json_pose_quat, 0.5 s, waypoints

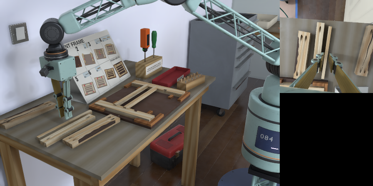R 720 -721 64, -2 1 -100, -7 -100 -1, 23. Camera 1458 133 627, -77 -50 -40, -54 84 -1
{"arm": {"position": [0.720, -0.721, 0.064], "rotation": [0.006, -0.999, 0.034, 0.009], "gripper": 0.023}}

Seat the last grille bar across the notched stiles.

{"arm": {"position": [0.722, -0.723, 0.027], "rotation": [-0.001, -0.999, 0.038, 0.000]}}
